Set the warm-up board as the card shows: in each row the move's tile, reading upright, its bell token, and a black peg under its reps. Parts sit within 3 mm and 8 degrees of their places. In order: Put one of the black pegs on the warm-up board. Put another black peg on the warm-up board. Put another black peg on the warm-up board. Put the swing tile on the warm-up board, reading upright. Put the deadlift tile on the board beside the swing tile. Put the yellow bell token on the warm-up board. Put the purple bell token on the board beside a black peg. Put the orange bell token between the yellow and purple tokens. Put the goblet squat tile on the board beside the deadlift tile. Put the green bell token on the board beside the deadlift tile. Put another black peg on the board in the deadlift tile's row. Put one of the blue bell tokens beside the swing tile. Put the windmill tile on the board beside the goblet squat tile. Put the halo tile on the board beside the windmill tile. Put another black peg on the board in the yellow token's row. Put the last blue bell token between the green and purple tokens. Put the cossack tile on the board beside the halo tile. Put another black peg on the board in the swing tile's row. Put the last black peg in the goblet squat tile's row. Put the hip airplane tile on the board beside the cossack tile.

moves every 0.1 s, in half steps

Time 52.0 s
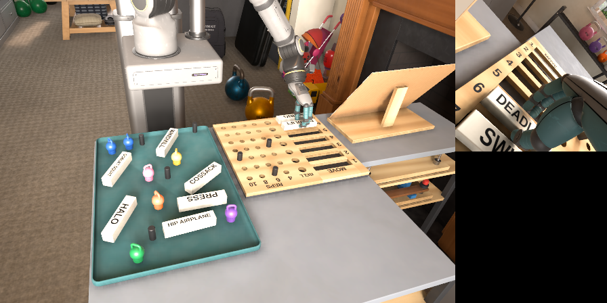C537 R564627465500600498529498404029t513519604i518561605m503561605e502524476

R455454475500518500500t500496500i500503500m500503500
R431450462500528500500
R406454448500540500500
R389460441500546500500
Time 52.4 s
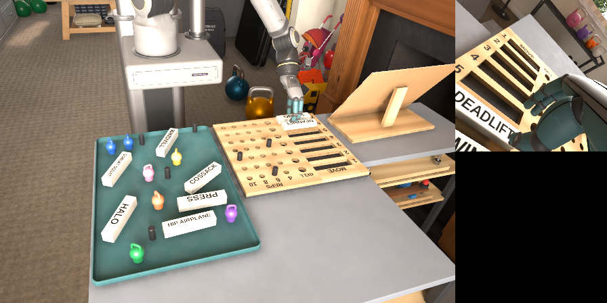C537 R553620459500600498514498401035t513515604i518563606m503563605e496516475

R380468437500550500500
R375474434501552502500
R375480434502552501500
R374484432502552501500
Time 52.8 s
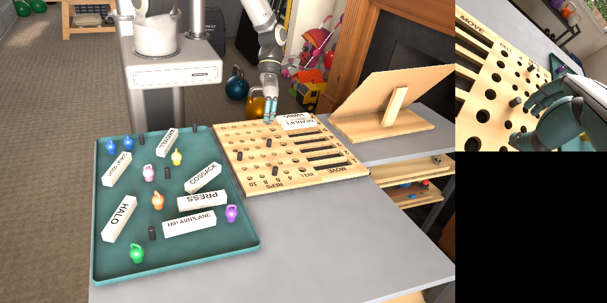C537 R534616449500600498487498401036t513515604i518564606m503563605e487509473

R375488434502552499500
R374490432500554500500
R374494432500554500500
R375496434501554502500
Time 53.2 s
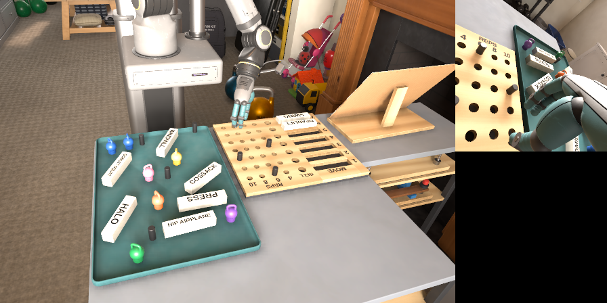C537 R515615439500600499459499409036t513515604i518564606m503563605e479504471

R377498434500552500500
R377502434500552500500
R377504434500552500500
R375508434502552499500
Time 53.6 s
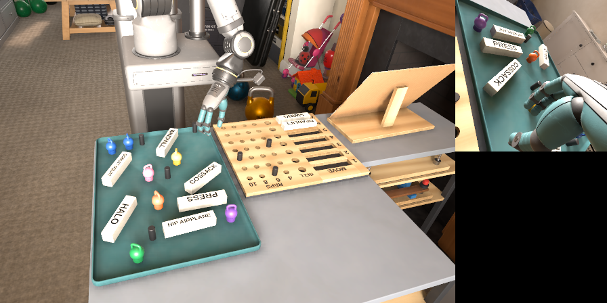C537 R496615429500600499435499424036t513515604i518564606m503563605e473502469

R380512437502550499500
R387516439500546500500
R406524450500538500500
R429528462500530500500
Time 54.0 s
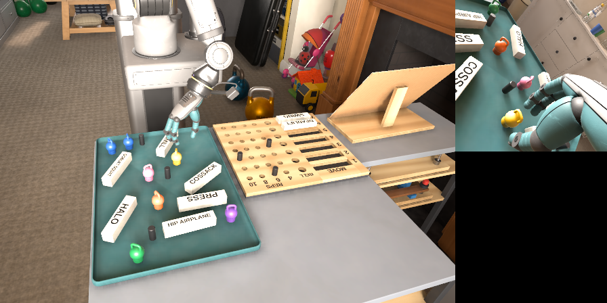C537 R479618420500600500419500442036t513515604i518564606m503563605e467504464

R456522477
R476514488500510500500
hold
hold
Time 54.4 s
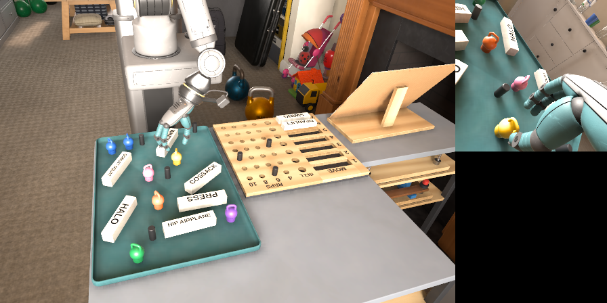C537 R475620418500600500415500447036t513515604i518564606m503563605e466506462

hold
hold
R500510500501500502500
R500522500
R499538498
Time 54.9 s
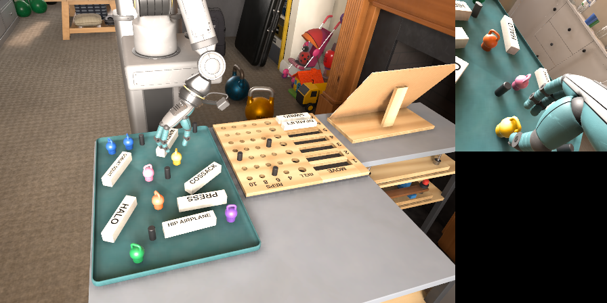C537 R475622418500600500415500447036t513515604i518564606m503563605e467507461

R499544498
R499544498
R500536500t500504500i500497500m500497500
R500524500t500506500i500494500m500495500
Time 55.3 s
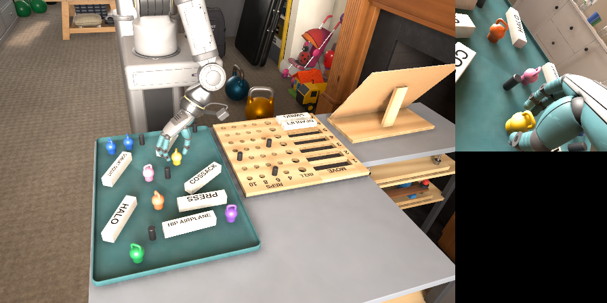C537 R475629418499600500415500447033t513517604i518562606m503562605e469511457

Rm500495500
R500506500t500505500i500494500m500495500
Rt500504500i500494500m500495500
Rt500501500i500498500m500495500
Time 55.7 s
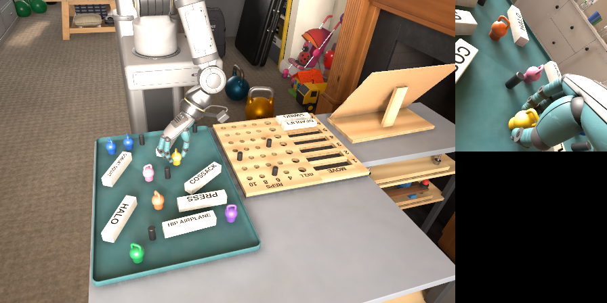C537 R475630418499600500415500447023t513521605i518556606m503556606e470513456

Rt500499500m500497500
Rt500505499i500496499m500499499
Rt501510498i500493498m500499499
hold
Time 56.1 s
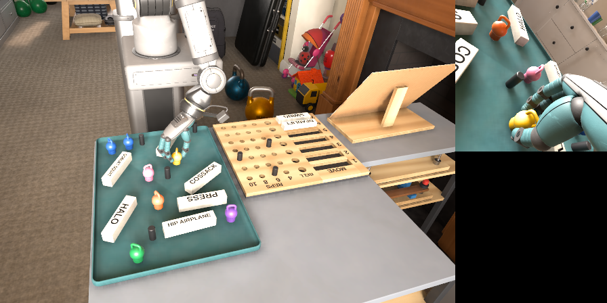C537 R475630418500600500415500447021t513521605i518555605m503555605e470513456

Rt501510498m500498499
R499496498
R504484499500496500500
R512468499500490500500
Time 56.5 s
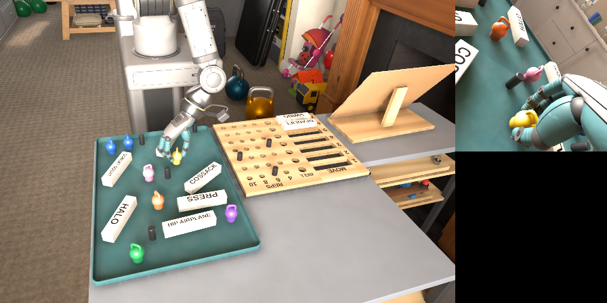C537 R476629418499600500416500446021t513522605i518555605m503555605e470512457

R534454501500478500500
R555448503500462500500
R583448505500446500500
R602454506500432500500
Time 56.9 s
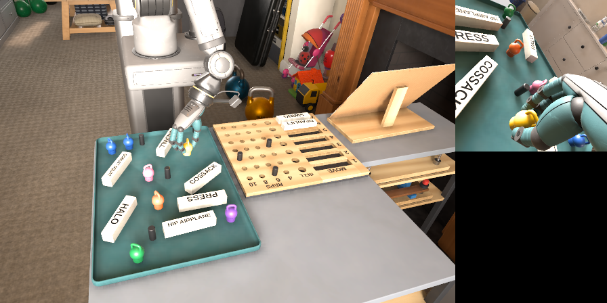C537 R484621418499600500428500430021t513522605i518555605m503555605e469507461

R614462506500424500500
R621468507500418500500
R624476506500416500500
R626480505500416500500
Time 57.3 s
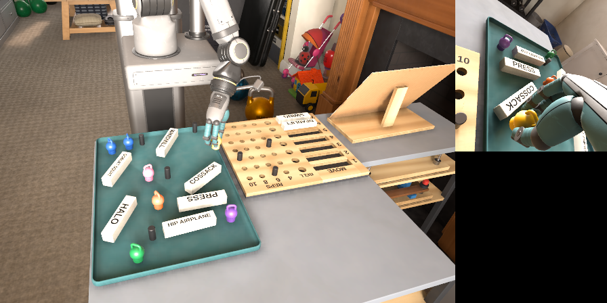C537 R503616419499600500465499406021t513522605i518555605m503555605e472504466

R626486505499416498500
R624490506499416498500
R624494506499414498500
R624498506502414499500
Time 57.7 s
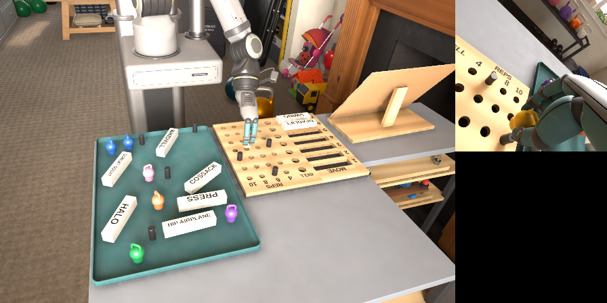C537 R523615420499600499510499400021t513522605i518555605m503555605e474505466

R624502506502416499500
R624504506502416499500
R618510505499420498500
R609514504499426498500
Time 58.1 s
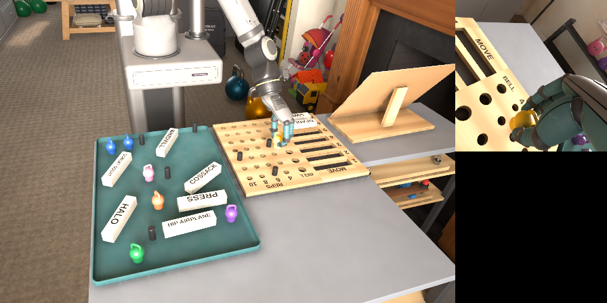C537 R542616421499600500552500414021t513522605i518555605m503555605e478510464

R590522503499438498500
R571528500499452498500
R546530499499468498500
R525528499
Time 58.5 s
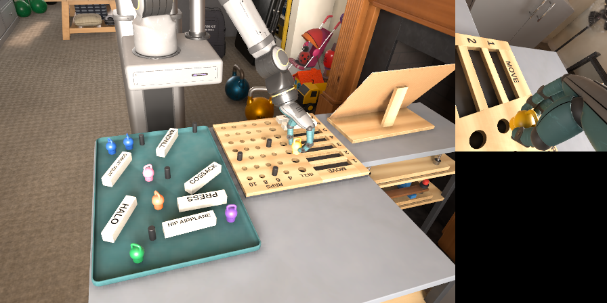C537 R553620421499600499572500431021t513522605i518555605m503555605e482516461

hold
R502510499
hold
hold
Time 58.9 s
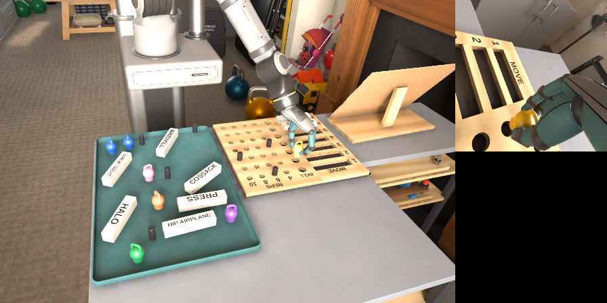C537 R554622421500600499573500432021t513522605i518555605m503555605e483519459

hold
hold
R498502499505504503500
R498506499508508506500
R499508496509512510500
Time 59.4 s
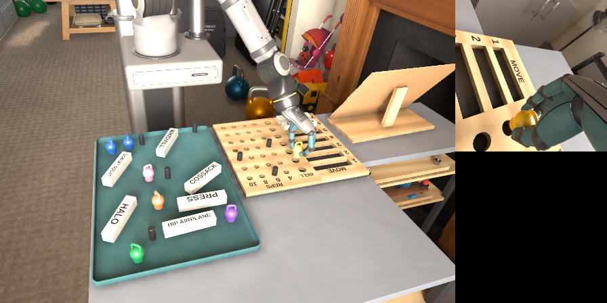C537 R554623421498600502571503430021t513522605i518555605m503555605e484519460

R499510498509512510500e510514497
R499512498509510508500e507514496
R498514501
R498514501
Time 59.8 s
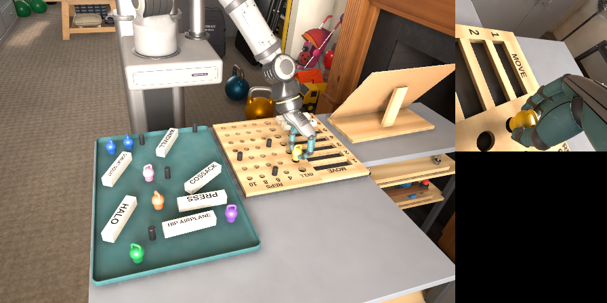C537 R554625421494600506568508427021t513522605i518555605m503555605e486521459

R498512501
R499510498
R499508498
R499508498
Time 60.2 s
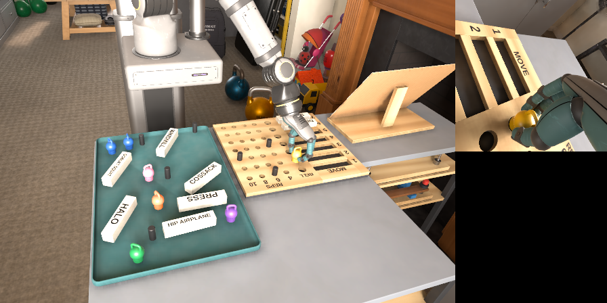C537 R554627421494600506567509427021t513522605i518555605m503555605e487522459

R498508501
hold
hold
hold
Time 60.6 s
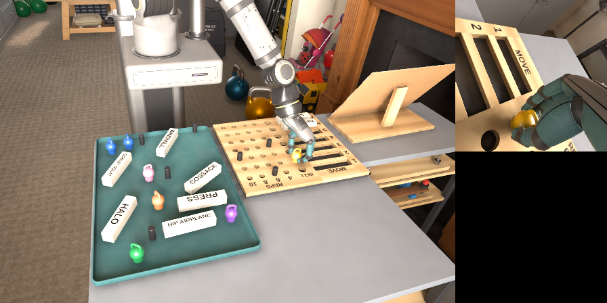C537 R554628421494600506567509427021t513522605i518555605m503555605e487523460

hold
R499500498
R499502498t501507498i499496499m500499500
R498504499t500502500i500499500
R498504501t500499500i500501500m500501500
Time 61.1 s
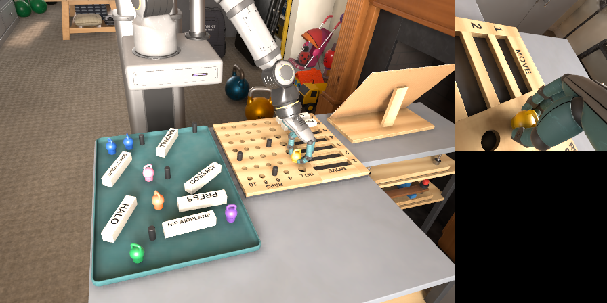C537 R554628421494600506567509427022t513521605i518556606m503555605e487523459

Rt500499500i500501500m500501500
Rt500498500i500502500m500502500
Rt500498500i500502500m500503500
Rt500495500i500505500m500505500
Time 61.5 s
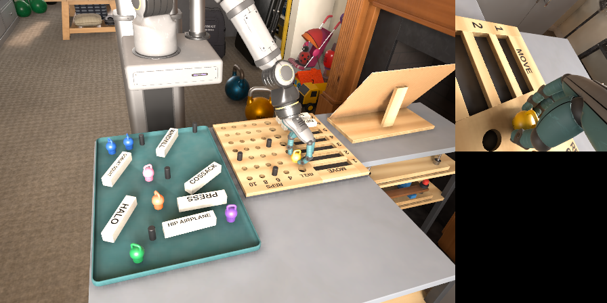C537 R554629422494600506568509427026t512519605i518558606m503558605e488523460

Rt500497500
Rm500503500
R498496499
R494484495
R488468489500502500500t500499500i500502500m500502500
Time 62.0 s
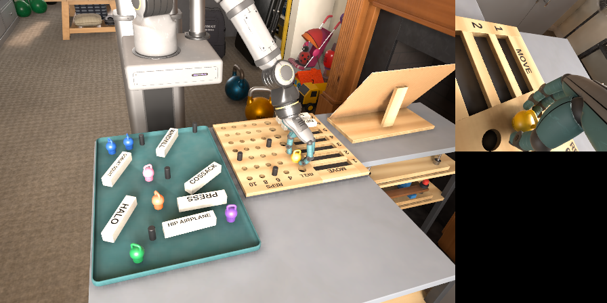C537 R554628421494600506567509427033t512516605i518562606m503562605e487523460

R475452470498506499500
R456442450498510499500
R437442427497514497500
R421450413497518497500
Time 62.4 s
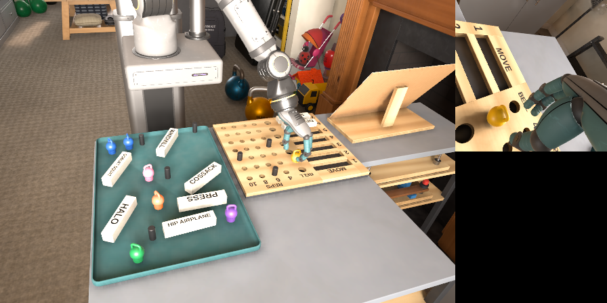C537 R549620415495600505564507424035t512516605i518563606m503564605e481518458

R410462399497520497500
R407470394497520497500
R404480390497522497500
R404488390495522497500
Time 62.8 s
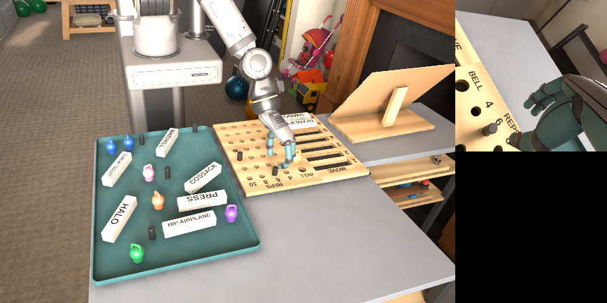C537 R535615399498600504556505417035t512516605i518564606m503564605e471516454

R404496390495522497500
R404502392495522497500
R407508396495520497500e460532470
R416516404496520499500
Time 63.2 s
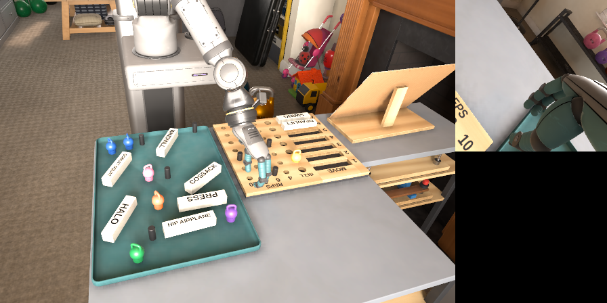C537 R520615382499600502546502411035t512516605i518564606m503564605e464520449

R432524422496516499500
R450530442496512499500
R469524465
hold
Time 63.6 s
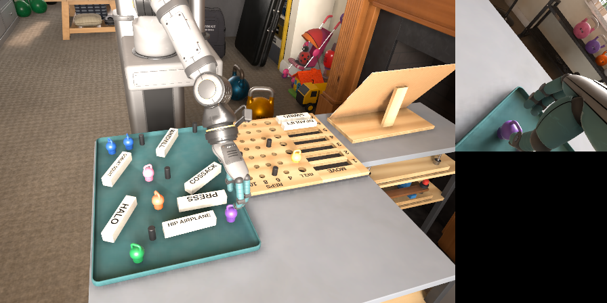C537 R511619372500600500539500408035t512516605i518564606m503564605e461526446

hold
hold
hold
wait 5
R500512500502500499500
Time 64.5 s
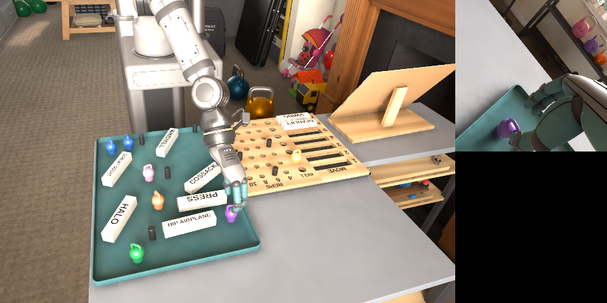C537 R510620371500600499539500408035t512516605i518564606m503564605e461526445

R500524500
R498538501
R498546501
R498544501
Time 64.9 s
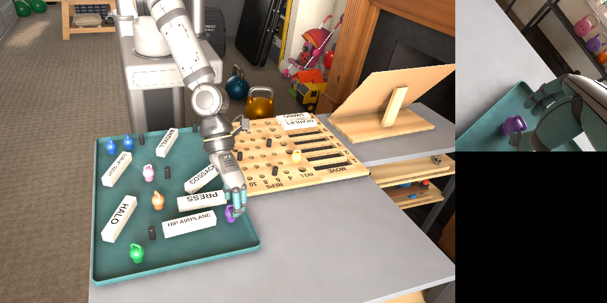C537 R510625371500600500539500408035t512516605i518564606m503564605e462529444

R500536500t500504500i500496500m500497500
R500524500t500506500i500494500m500495500
R500514500t500506500i500494500m500495500
Rt500506500i500494500m500495500
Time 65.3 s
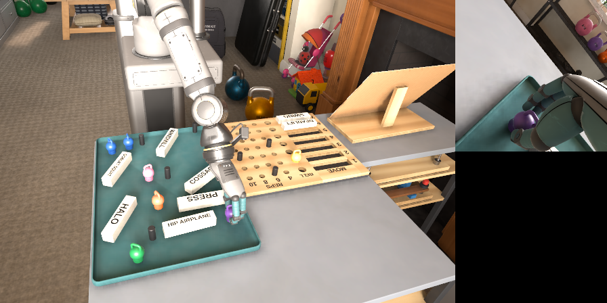C537 R511630371500600500539500408026t512521605i518558606m503559605e464532444

Rt500505500i500494500m500495500
Rt500500499i500499500m500495500
Rt501503499i499497499m500499500
Rt501508498i499495498
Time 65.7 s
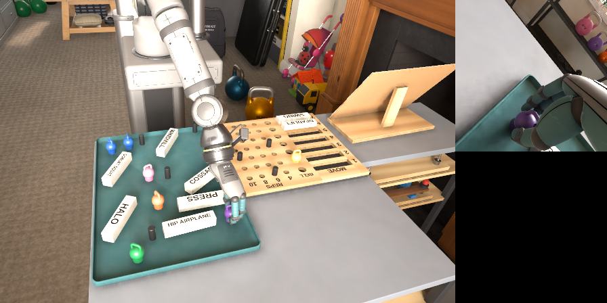C537 R510630371500600500539500408022t512521605i518556606m503556606e464532444

Rt501509498m500500499
Ri500495499m500499499
Rm501498499
R501496502
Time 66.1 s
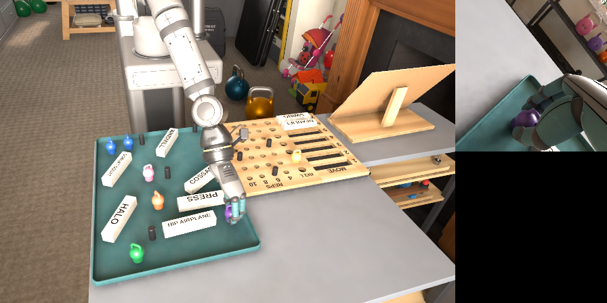C537 R510630371500600500539500408021t513523604i518556606m503557605e464532444

R502484506
R506468513
R518454532500498500500
R528444554500496500500i500494498m500497499
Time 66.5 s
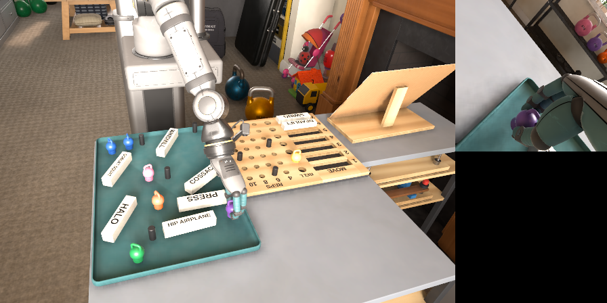C537 R511626373500600500539500408021t513523604i518556606m504557605e464529445

R544446581500494500500t500508498e550420556
R555450603500494500500e572418575
R563460615500492500500i499494499e591424592
R564468621500492500500e592436600
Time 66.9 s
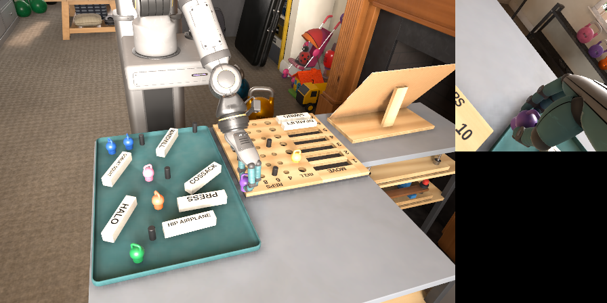C537 R519619387500600500542500409020t512523604i518555605m504556605e474517455

R565476625502492499500
R566482627502494499500
R564488627502494499500
R566494627500492500500
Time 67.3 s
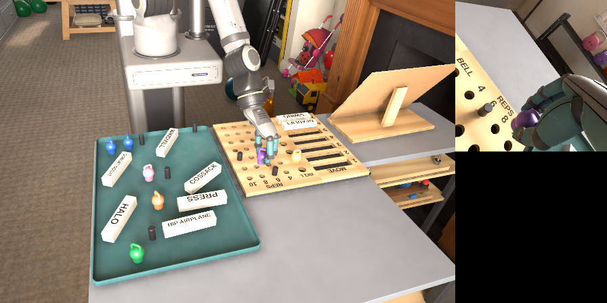C537 R530615406500600500546500411020t512523604i518555606m504556605e481509467

R565498625500492500500
R567504624500492500500
R565510623500492500500e531494543
R561516618500492500500
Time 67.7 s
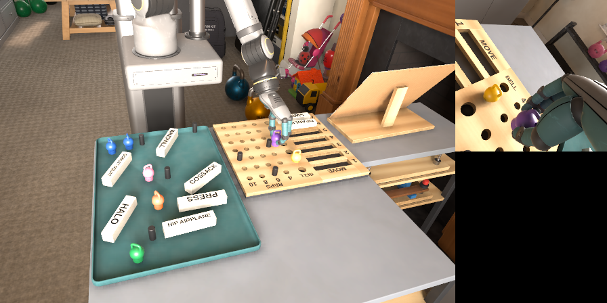C537 R540616425500600500549500413020t512523604i518555606m504556605e484507473

R552524600500492500500
R539532578
R527532549502496499500
R514530525
